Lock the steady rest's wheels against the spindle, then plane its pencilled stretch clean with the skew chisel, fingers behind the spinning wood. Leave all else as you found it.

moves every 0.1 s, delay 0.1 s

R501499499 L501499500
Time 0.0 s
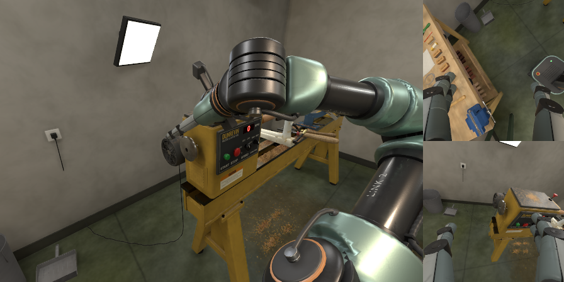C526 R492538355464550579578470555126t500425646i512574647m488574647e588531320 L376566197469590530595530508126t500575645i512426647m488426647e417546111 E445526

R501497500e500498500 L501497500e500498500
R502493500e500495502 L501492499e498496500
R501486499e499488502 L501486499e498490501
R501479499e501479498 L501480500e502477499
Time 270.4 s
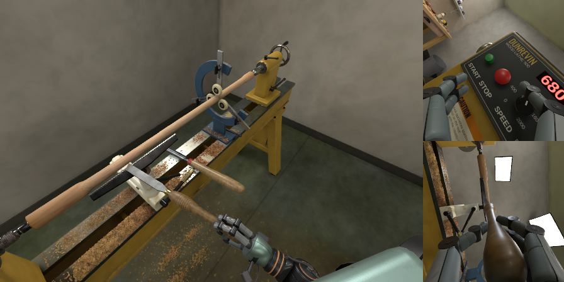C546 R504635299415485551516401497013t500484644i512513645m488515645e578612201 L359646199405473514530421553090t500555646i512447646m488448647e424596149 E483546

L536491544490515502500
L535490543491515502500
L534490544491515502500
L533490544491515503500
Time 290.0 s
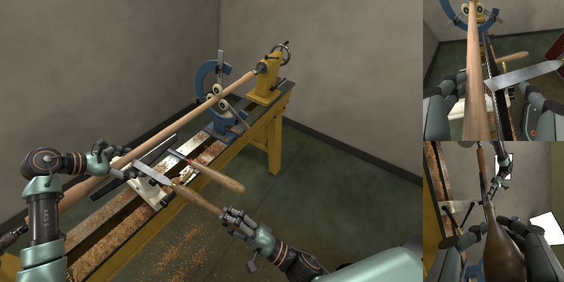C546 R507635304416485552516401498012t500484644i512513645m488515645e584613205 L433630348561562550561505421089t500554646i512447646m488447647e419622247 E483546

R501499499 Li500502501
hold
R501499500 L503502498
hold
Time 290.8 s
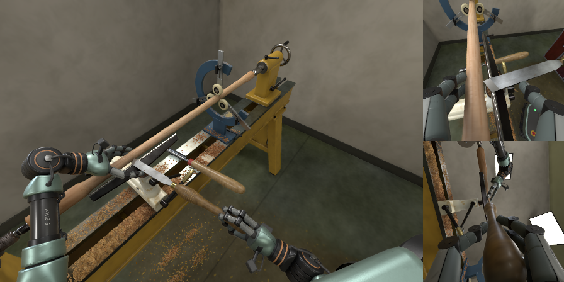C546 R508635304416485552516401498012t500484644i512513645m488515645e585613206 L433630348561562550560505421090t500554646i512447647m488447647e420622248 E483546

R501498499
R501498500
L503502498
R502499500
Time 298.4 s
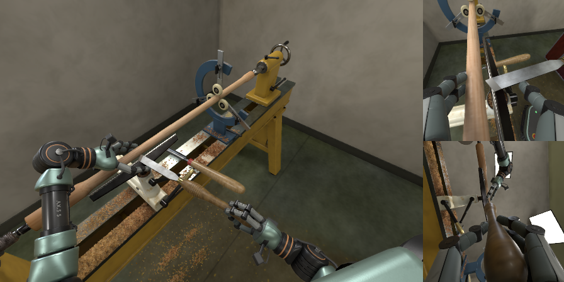C546 R512635308416485552516401498012t500485644i512513645m488515645e591613211 L437630352561562550560505420090t500554646i512447647m488447647e424620252 E483546

hold
Lm500508500
hold
hold
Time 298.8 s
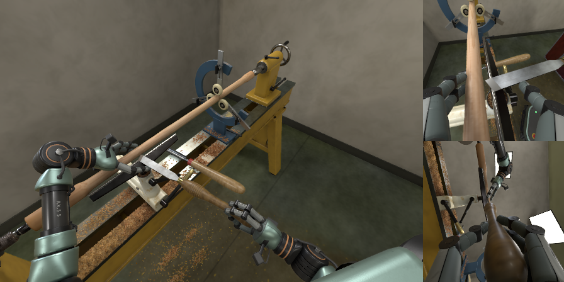C546 R512635308416485552516401498012t500485644i512513645m488515645e591613211 L437630352561562550560505420090t500554646i512447647m488447647e424620252 E483546

hold
hold
hold
hold
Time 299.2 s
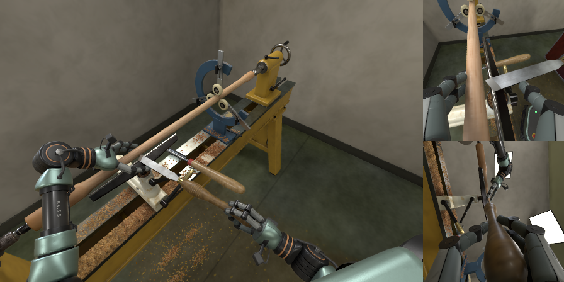C546 R512635308416485552516401498012t500485644i512513645m488515645e592613211 L437630352561562550560505420090t500554646i512447647m488447646e424620252 E483546

hold
Lm500507501
Li500504500
hold
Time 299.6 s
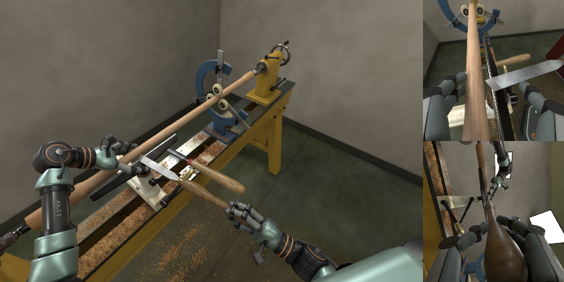C546 R512635308416485552516401498012t500485644i512513645m488515645e592613211 L437630352561562550560505420090t500554646i512447647m488447646e424620252 E483546

hold
hold
Li500503500
hold
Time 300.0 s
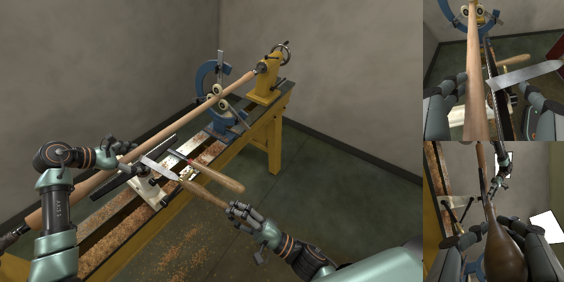C546 R512635308416485552516401498012t500485644i512513645m488515645e591613211 L437629352561562550560505420089t500554646i512448646m488447647e424620252 E483546

hold
hold
Li500502501
hold
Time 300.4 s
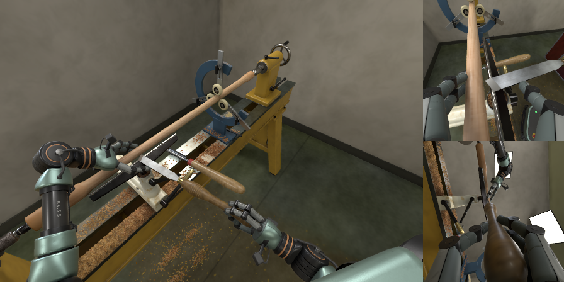C546 R512635308416485552516401498012t500485644i512513645m488515645e591613211 L437629352561562550560505420089t500554646i512448646m488447647e424620252 E483546

Lm500508500
hold
hold
hold
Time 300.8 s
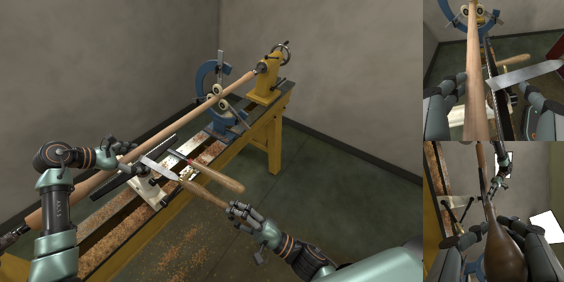C546 R512635308416485552516401498012t500485644i512513645m488515645e591613211 L437630352561562550560505420090t500554646i512447647m488447646e424620252 E483546

hold
hold
hold
hold
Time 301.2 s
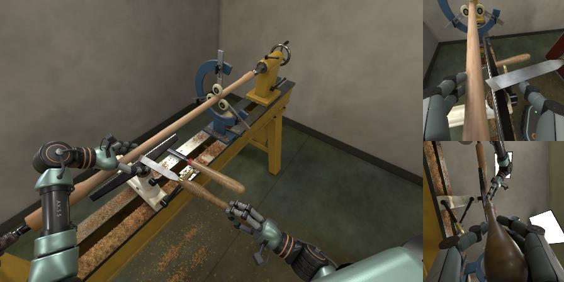C546 R512635308416485552516401498012t500485644i512513645m488515645e592613211 L437630352561562550560505420090t500554646i512447647m488447646e424620252 E483546

hold
Lm500507501
hold
hold
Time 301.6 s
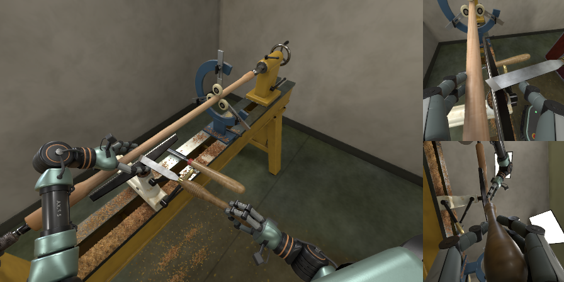C546 R512635308416485552516401498012t500485644i512513645m488515645e592613211 L437630352561562550560505420090t500554646i512447647m488447646e424620252 E483546

Li500504500
hold
Lm500508501
hold
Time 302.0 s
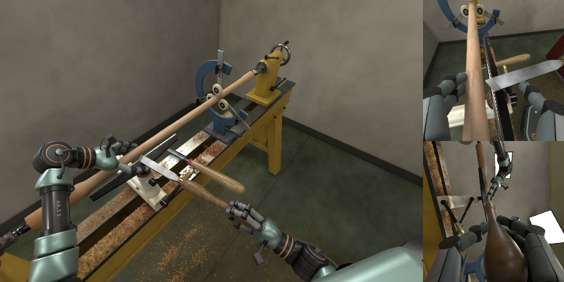C546 R512635308416485552516401498012t500485644i512513645m488515645e591613211 L437630352561562550560505420090t500554646i512447646m488447646e424620252 E483546

hold
hold
hold
Rt500520490i500487495m500480491 Li500502501
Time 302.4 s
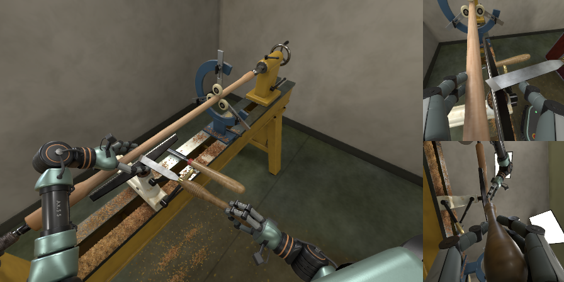C546 R512635308416485552516401498012t500485644i512513645m488515645e591613211 L437629352561562550560505420089t500554646i512448646m488447647e424620252 E483546

hold
hold
hold
hold
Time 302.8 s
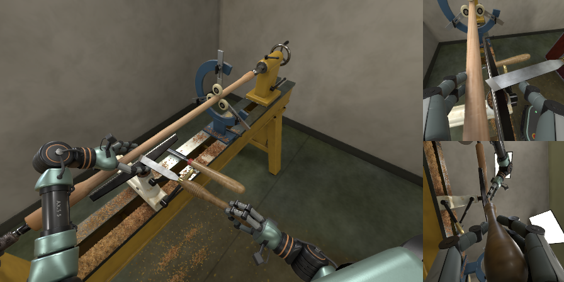C546 R512635308416485552516401498012t500485644i512513645m488515645e591613211 L437630352561562550560505420090t500554646i512447647m488447647e424620252 E483546

hold
hold
hold
hold
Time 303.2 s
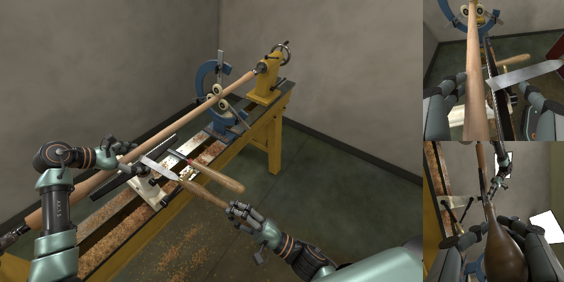C546 R512635308416485552516401498012t500485644i512513645m488515645e591613211 L437630352561562550560505420090t500554646i512447647m488447647e424620252 E483546

hold
hold
Li500504500
hold
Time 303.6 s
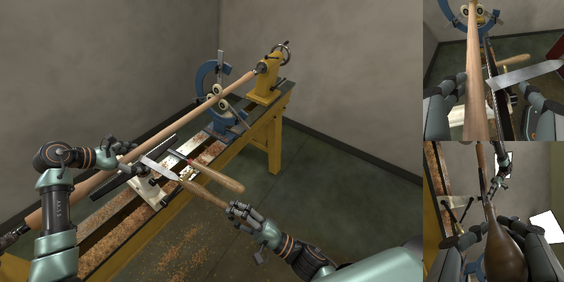C546 R512635308416485552516401498012t500485644i512513645m488515645e591613211 L437630352561562550560505420090t500554646i512447647m488447647e424620252 E483546

hold
hold
hold
hold
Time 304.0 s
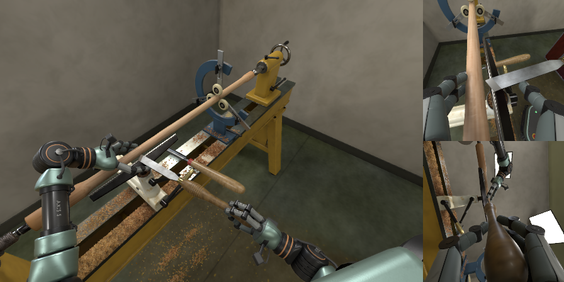C546 R512635308416485552516401498012t500485644i512513645m488515645e591613211 L437629352561562550560505420089t500554646i512448646m488447647e424620252 E483546

Lm500508500
Li500502500
hold
hold
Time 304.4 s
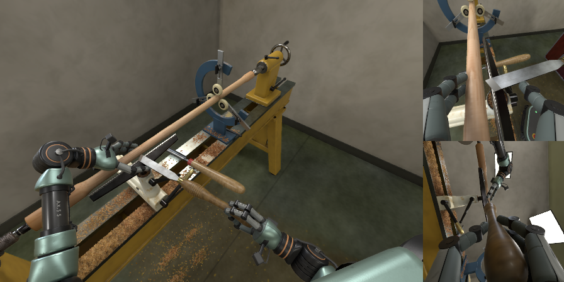C546 R512635308416485552516401498012t500485644i512513645m488515645e591613211 L437629352561562550560505420089t500554646i512448646m488447646e424620252 E483546

hold
Li500502501
hold
hold
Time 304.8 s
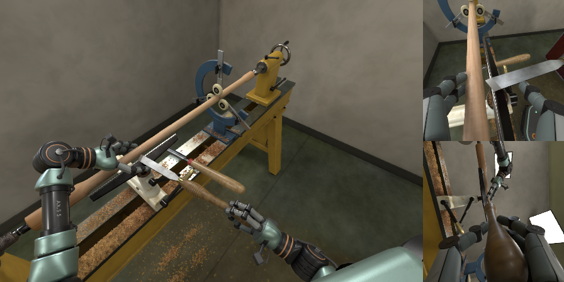C546 R512635308416485552516401498012t500485644i512513645m488515645e591613211 L437630352561562550560505420090t500554646i512447646m488447646e424620252 E483546

hold
hold
Lm500507501
hold
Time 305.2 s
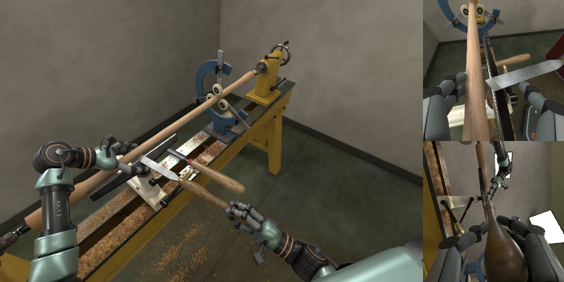C546 R512635308416485552516401498012t500485644i512513645m488515645e591613211 L437630352561562550560505420090t500554646i512447647m488447646e424620252 E483546

hold
hold
hold
Li500504500
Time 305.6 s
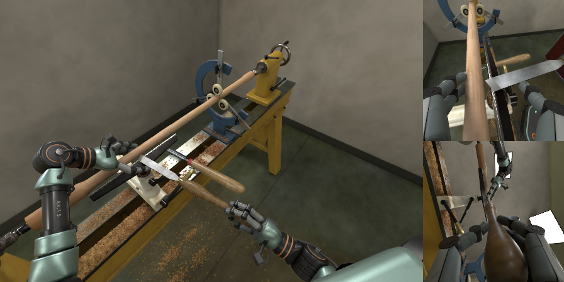C546 R512635308416485552516401498012t500485644i512513645m488515645e591613211 L437630352561562550560505420090t500554646i512446647m488447647e424620252 E483546

hold
hold
hold
Lm500508501
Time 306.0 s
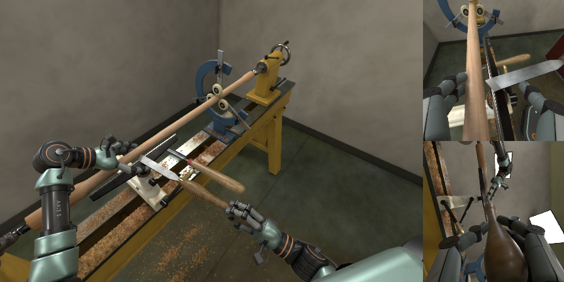C546 R512635308416485552516401498012t500485644i512513645m488515645e591613211 L437630352561562550560505420089t500554646i512447646m488447647e424620252 E483546

hold
hold
hold
R498499497 L500502495i500502501
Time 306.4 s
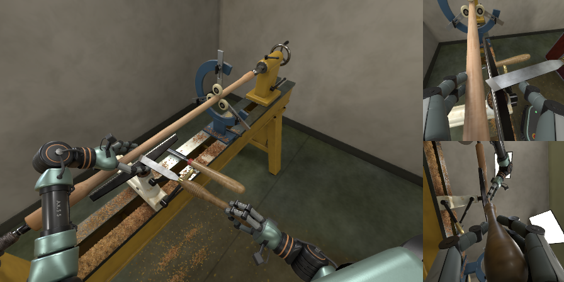C546 R512635308416485552516401498012t500485644i512513645m488515645e591613211 L437630352561562550560505420089t500554646i512447646m488447647e424620252 E483546

R496499495 L498502493
R495499493 L497502491
R495499494 L497502492
R496499497 L499502494
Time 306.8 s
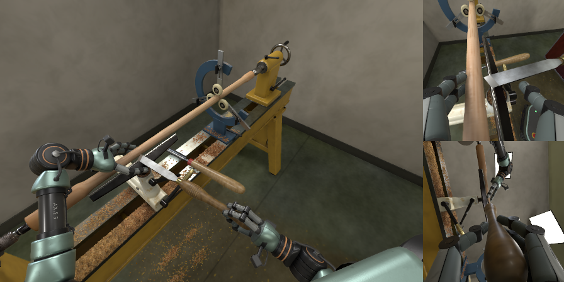C546 R511635307416485552516401498012t500485644i512513645m488515645e589613208 L435629351561562550560505420090t500554646i512447647m488447647e422621250 E483546

R497498501
R499499502 Lm500508500
hold
R499499501
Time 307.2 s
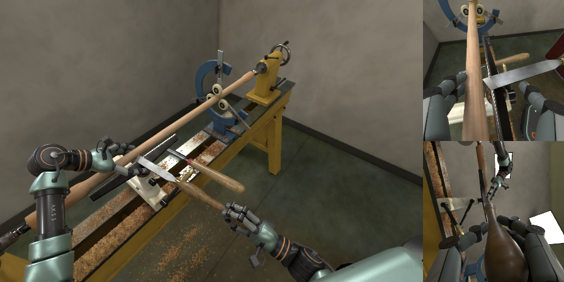C546 R510635307416485552516401498012t500485643i512513645m488516645e587614209 L435629350561562550560505421090t500554646i512447647m488446647e422621250 E483546

L501503498
L502503498m500510501
R500498501 Li500504500
L502502499
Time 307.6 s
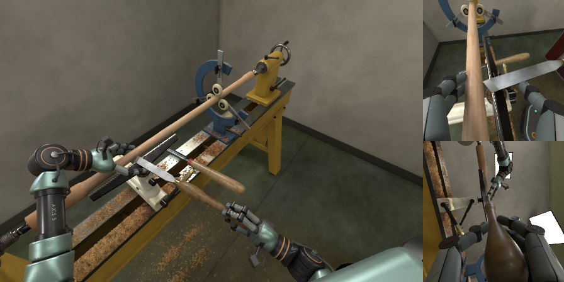C546 R510635307416485552516401498012t500485643i512513645m488516645e587614209 L435629351561562550560505421090t500554646i512447647m488446646e422621250 E483546

R500499501
hold
R500499500 L502503498
Li500502501
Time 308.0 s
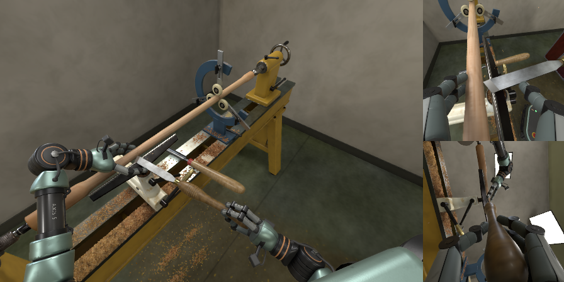C546 R510635308416485552516401498012t500485643i512513645m488516645e588614209 L435629351561562550560505420089t500554646i512448646m488447647e422621251 E483546

R500499500 L503503498
hold
R500499501 Lt500500499i500502500
L502503498
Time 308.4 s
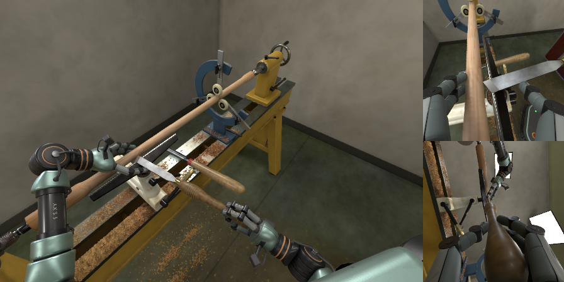C546 R510635308416485552516401498012t500485643i512513645m488516645e588614209 L436629351561562550560505420090t500554646i512447647m488447647e422621251 E483546

hold
R500499500 L502502499
Lm500510500
R500499500 L502502498t500500501
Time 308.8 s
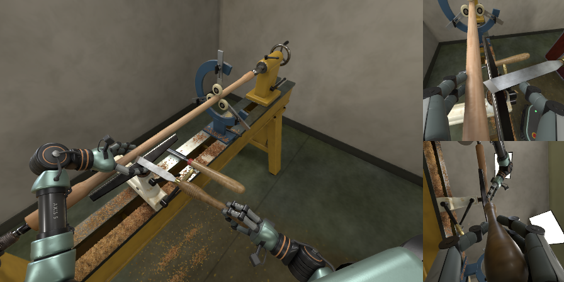C546 R510635308416485552516401498012t500485643i512513645m488516645e588614210 L436630351561562550560505420090t500554645i512447646m488447647e422621251 E483546

L502502498
R500499500
L503502498
R500499501 Lm500509501
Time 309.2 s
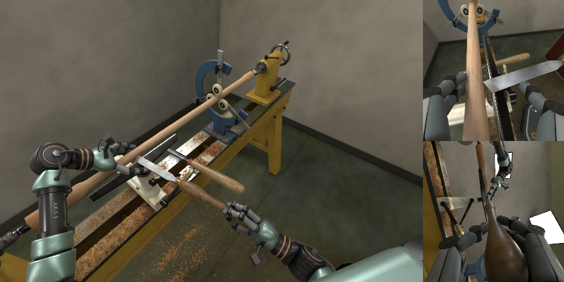C546 R510635308416485552516401498012t500485643i512513645m488516645e589614210 L436630351561562550560505420090t500555646i512447646m488447646e422621251 E483546

hold
R501498501 L502502498i500502501
hold
R500499500 L502502498m500510501
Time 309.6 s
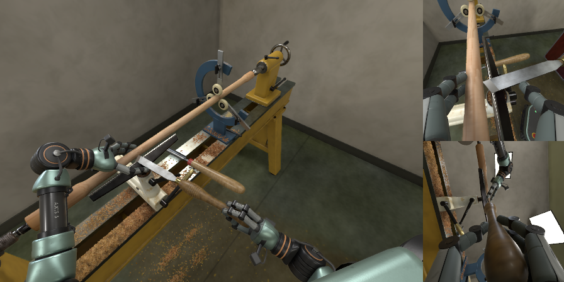C546 R511635308416485552516401498012t500485643i512513645m488516645e589614210 L436630352561562550560505420090t500554646i512447647m488447646e423621251 E483546

R500499500500500500500 L502502498
L502502498
L503502498
R500499500 Lt500499500i500503500
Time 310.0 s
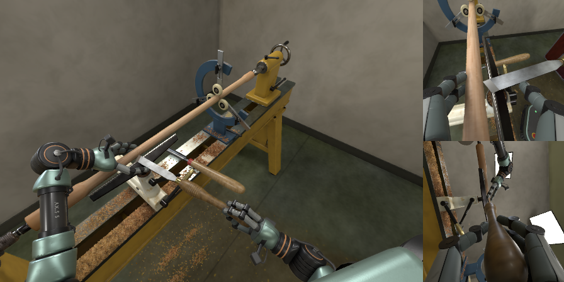C546 R511635308416485552516401498012t500485643i512513645m488516645e589614210 L436630352561562550560505420090t500554646i512446647m488447647e423621251 E483546

hold
R501499500 L502502499
L503502499m500509501
R500499501
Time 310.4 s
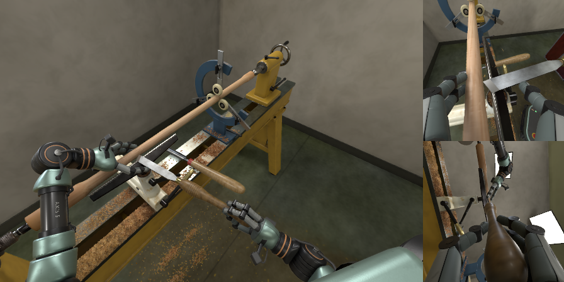C546 R511635309416485552516401498012t500485643i512513645m488516645e590614211 L436630352561562550560505420089t500554646i512447647m488448647e423621251 E483546

hold
R500499500
R501499500 L502502498
R502499499 Lm500509500
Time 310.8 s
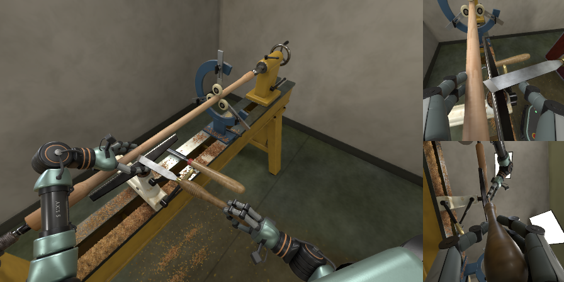C546 R511635309416485552516401498012t500485643i512513645m488516645e590614211 L436630352561562550560505420089t500554646i512447647m488447647e423621252 E483546

R503499497 L503502499
R503499497
hold
Lt500501500
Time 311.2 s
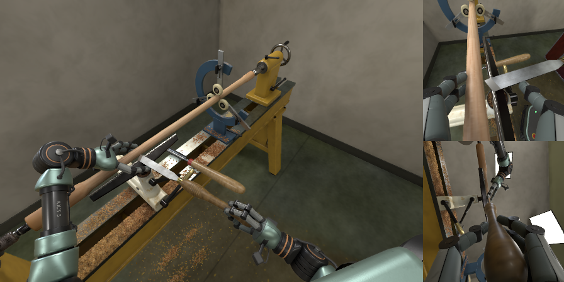C546 R512635308416485552516401498012t500485643i512513645m488516645e591613211 L437630352561562550560505420089t500554646i512447647m488448647e424620252 E483546

Lm500507500
hold
hold
Lm500507501
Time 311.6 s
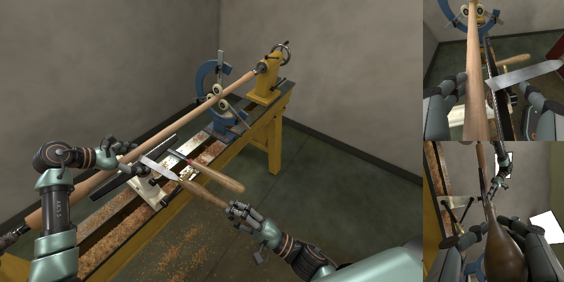C546 R512635308416485552516401498012t500485643i512513645m488516645e591613211 L437630352561562550560505420090t500554646i512447647m488448646e424620252 E483546

hold
R499499497 L501502496
R498499495 L499502494
R496499493 L497502492
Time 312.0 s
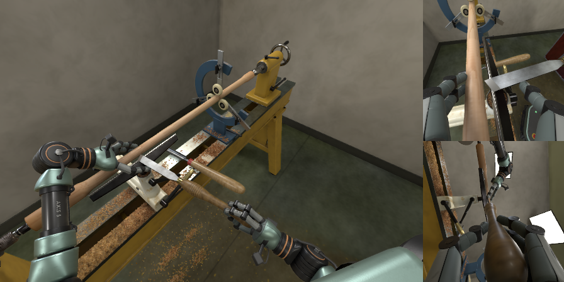C546 R512635308416485552516401498012t500485643i512513645m488516645e590613210 L436630352561562550560505420090t500555646i512447647m488447647e423621251 E483546

R496499493 L496502491
R496499496
R496498501
hold
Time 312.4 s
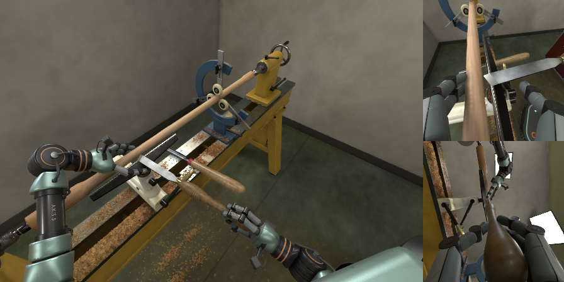C546 R510635307416485552516401498012t500485643i512513645m488516645e588614208 L435630350561562550560505420091t500555646i512447647m488447647e422621250 E483546

R500499502
hold
L502502498
Lt500499500
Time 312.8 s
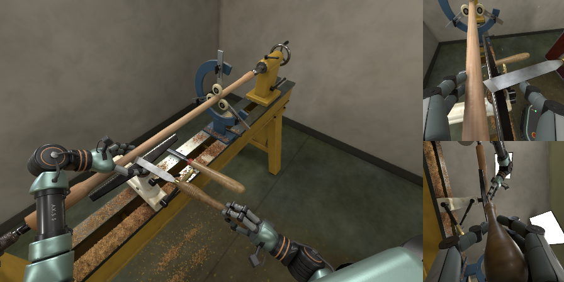C546 R510635307416485552516401498012t500485643i512513645m488516645e588614209 L435630350561562550560505421091t500555646i512447646m488447647e422621250 E483546

L502502498
R500499500
L502502499m500509501
R501499501
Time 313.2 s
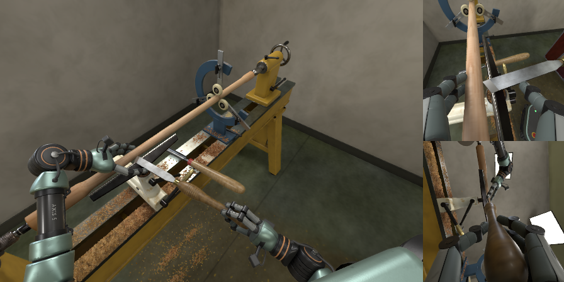C546 R510635307416485552516401498012t500485643i512513645m488516645e588614209 L435630351561562550560505420090t500554646i512447647m488446647e422621250 E483546

hold
L502502498
L503502498m500509500
hold
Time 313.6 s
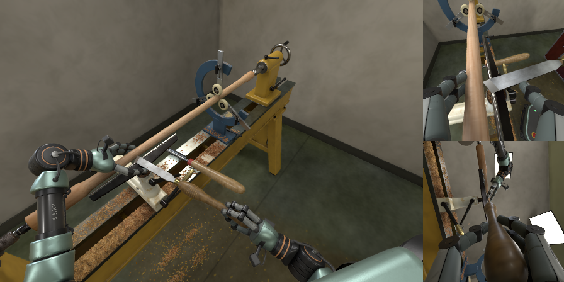C546 R510635308416485552516401498012t500485643i512513645m488516645e588614209 L435630351561562550560505420090t500554646i512447647m488447647e422621250 E483546

R500499500 L502502499
L502502499
R501499500
Rt500519491i500486494m500480490
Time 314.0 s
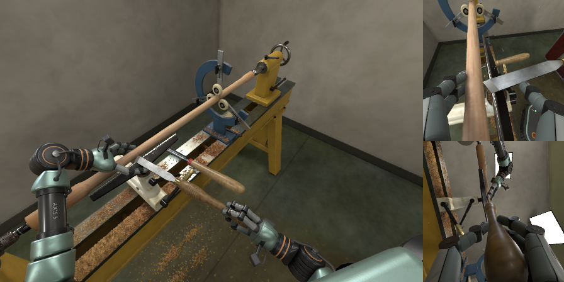C546 R510635308416485552516401498012t500485643i512513645m488516645e589614210 L436630351561562550560505420090t500554646i512447647m488447646e422621251 E483546

R500499500 L502502498t500499500
R500499500
L503501498
R501499500
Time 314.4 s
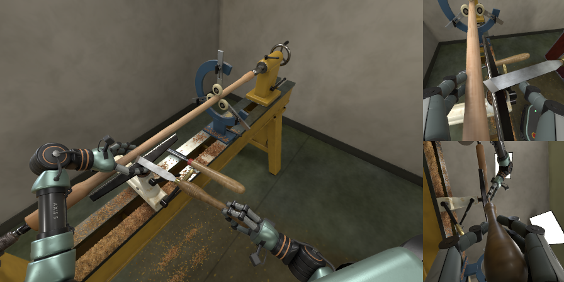C546 R510635308416485552516401498012t500485643i512513645m488515645e589614210 L436630351561562550560505420090t500554645i512447647m488447646e422621251 E483546

Lm500509501
L502502498i500502501
L502502498
R500499500 L502502498
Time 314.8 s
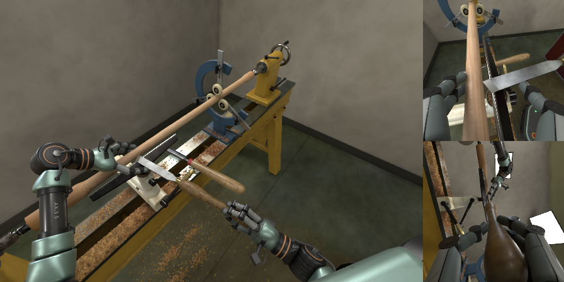C546 R511635308416485552516401498012t500485643i512513645m488515645e589614210 L436630351561562550560505420090t500554645i512447647m488447646e423621251 E483546

hold
hold
L502502498i500503500
R501498500
